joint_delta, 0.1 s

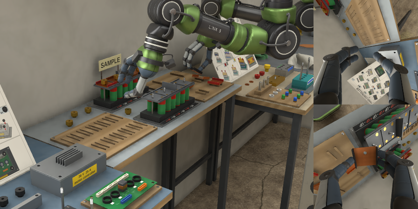R joints -26 -10 111 -12 -107 -40, 409 -56 982, 30 38 -88, 36 81 47, 51, tips 0 -35 145, 12 34 147, -12 34 147. L joints 48 -11 123 -6 -93 -83, 380 462 1062, 63 -11 -77, -57 60 -56, 34, tips 0 26 146, 12 -25 147, -12 -25 147. Torso joints 816. Base. Camera -234 1439 1463, 44 -82 -37, -88 -48 2

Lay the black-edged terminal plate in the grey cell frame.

R476511494438539334485t500510498i500491499m500491499 L500500500500500500499i500500500m500500500 B500500500
